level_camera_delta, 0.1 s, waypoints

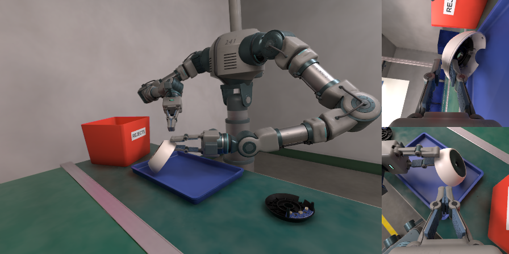R -79 135 713, -3 64 -76, -100 1 4, 0. L -57 169 600, -100 -4 8, -3 99 10, 17. Camera 264, -1 19 98, 100 6 0

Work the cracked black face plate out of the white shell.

R500500500500500500501 L505500501501500501500
